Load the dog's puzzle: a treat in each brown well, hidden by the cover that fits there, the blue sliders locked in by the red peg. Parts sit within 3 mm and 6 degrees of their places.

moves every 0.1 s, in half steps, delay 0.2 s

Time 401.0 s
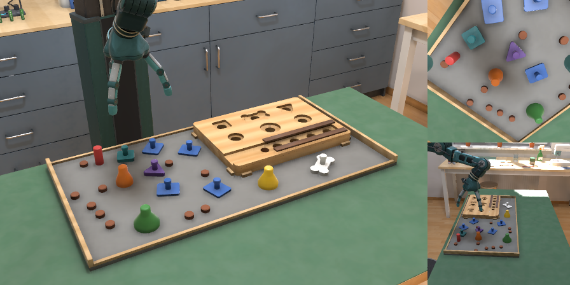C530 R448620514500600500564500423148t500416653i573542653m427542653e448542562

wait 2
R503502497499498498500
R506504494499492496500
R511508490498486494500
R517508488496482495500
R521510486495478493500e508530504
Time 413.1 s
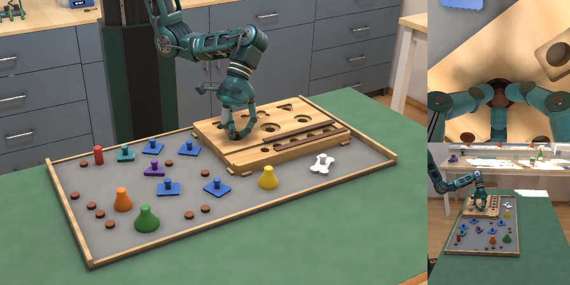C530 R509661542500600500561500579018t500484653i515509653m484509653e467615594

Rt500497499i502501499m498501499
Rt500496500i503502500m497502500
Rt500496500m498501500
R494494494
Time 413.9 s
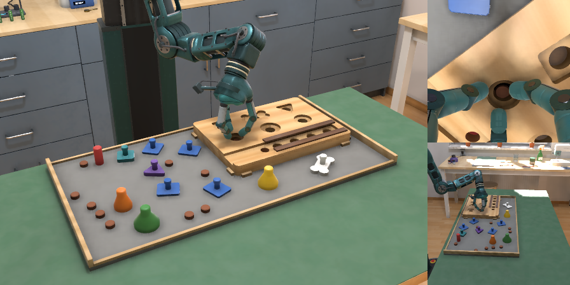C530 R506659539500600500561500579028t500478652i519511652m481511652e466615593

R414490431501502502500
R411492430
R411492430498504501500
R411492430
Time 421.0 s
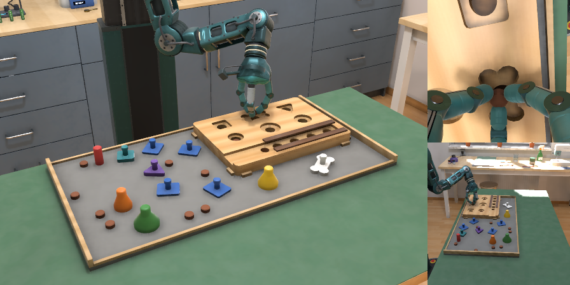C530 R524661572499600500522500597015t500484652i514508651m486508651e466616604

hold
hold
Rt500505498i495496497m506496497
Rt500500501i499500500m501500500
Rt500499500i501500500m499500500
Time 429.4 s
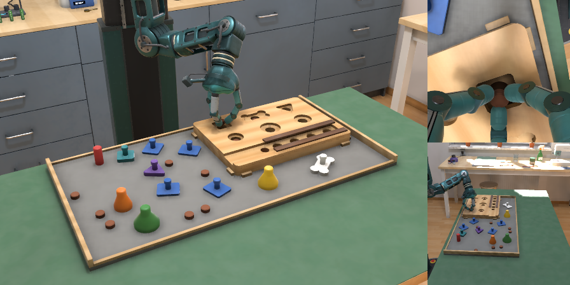C530 R500661560499600500538500592015t500485651i514508652m486508651e451618607

R502500499
R503502501
hold
hold
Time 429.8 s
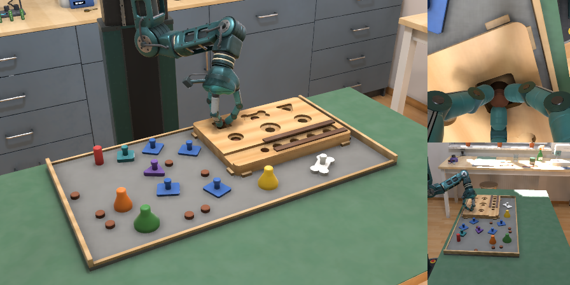C530 R501661560500600500538500592015t500485651i514508652m486508651e451618607

hold
Rt500504498i494497497m506496497
Rt500501500i499500500m501500500
Rt500499500i501500500m499500500
Rt500498500i501501500m499501500
Rt500498499i502501499m499501499
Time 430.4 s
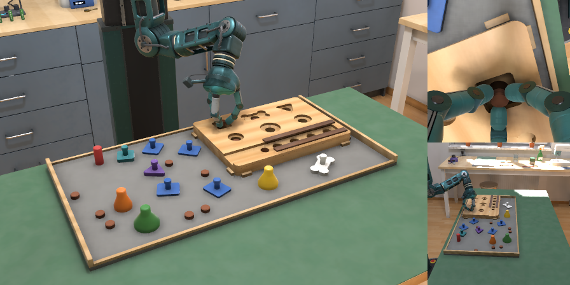C530 R501662560500600500538500592019t500483652i516509652m484509652e451618607

Rt500497500m498501500
Rt500498500i502501500m498501500
Rt500498500
R495494493t500498501i502501501
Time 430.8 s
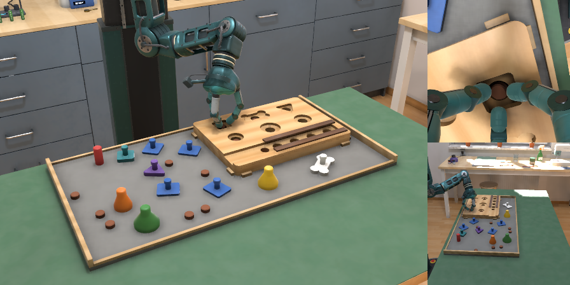C530 R501662560500600500538500592023t500481652i517510652m483510652e451618607

R484486480500496500500t500498501m499501501
R467482461500494500500
R446488439500490500500t500499500
R432494423500488500500
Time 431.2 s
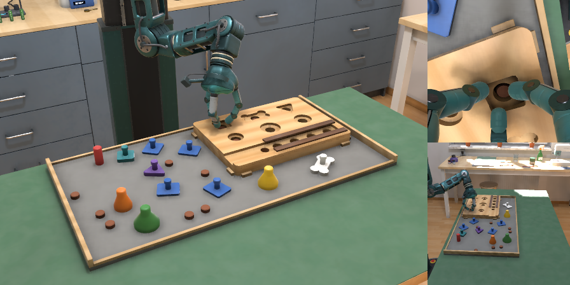C530 R497659556500600500536500593026t500479652i519511652m481511653e450618607

R425498414498488501500
R424498413498488501500
R424500413498486501500
R425504414498486501500
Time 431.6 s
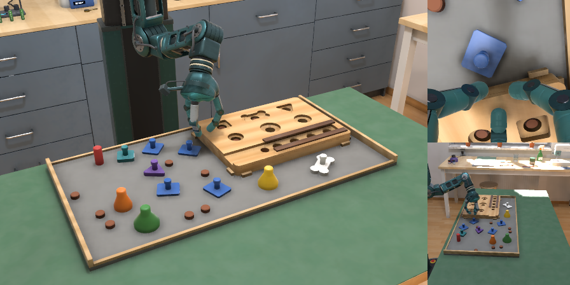C530 R483658539500600501528499596027t500478652i519511652m481511653e449618606

R429510419498488501500
R442518434498490501500
R463526456498492501500
R482524479
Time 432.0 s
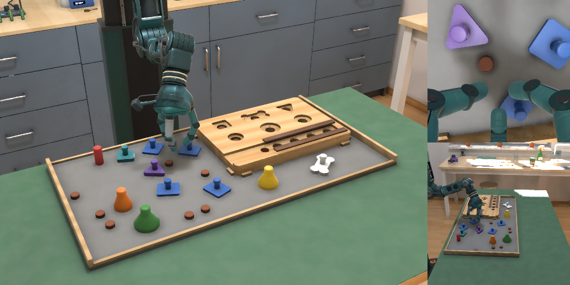C530 R468660523500600501520499598027t500478652i519511652m481511653e450618600

R495512493498498501500
hold
hold
hold
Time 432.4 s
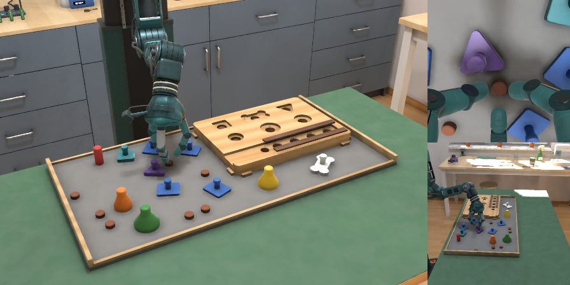C530 R466663520500600500518500598027t500478652i519511652m481511653e450618599

R500512500
R500526500
R501532502
R500526500
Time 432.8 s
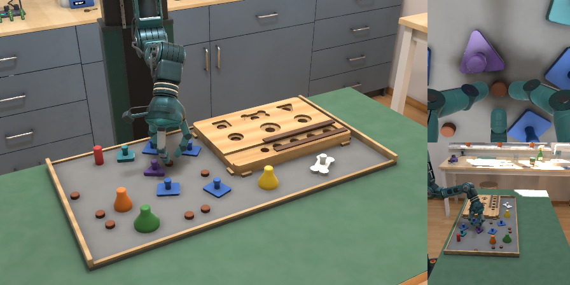C530 R466666520500600500518500598027t500478652i519511652m481511653e450618600

R500516500
R500506500
hold
hold
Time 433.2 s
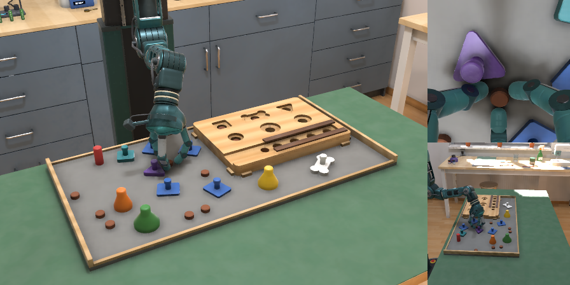C530 R466669520500600500518500598027t500478652i519511652m481511652e450618600

Rt500505500i496498500m504497500
hold
Rt500505500i496497500m505497500
Rt500505500i496497500m505497500
Rt500501499i499499499m502499499
Rt500504497i493496496m507496496
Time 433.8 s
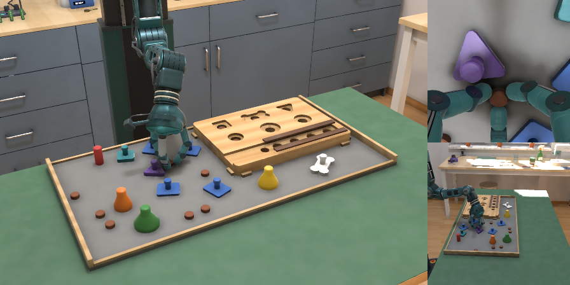C530 R466669520500600500518500598019t500483653i516509653m485509653e450618600

Rt500508495i488493493m512493493
Rt500511495i486492492m514492492
R500490500t500510496i487493493m513493493
R500470500
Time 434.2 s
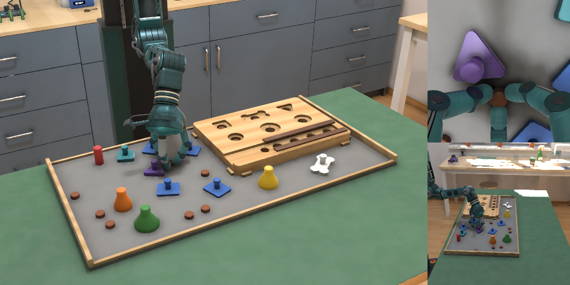C530 R466670520500600500518500598016t500484651i514508652m486508652e450618600

R514452510
R539448531
R563460552
R581478565
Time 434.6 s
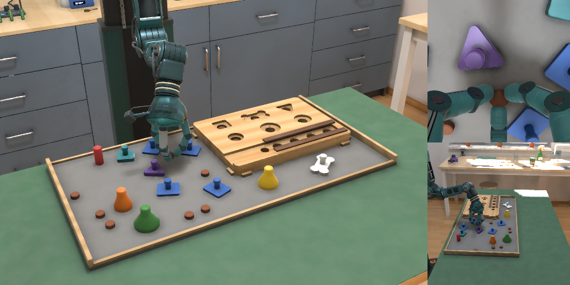C530 R470662523500600500518500598015t500484652i514508652m486508652e450618601

R589490570
R589496570
R590500572
R591502571
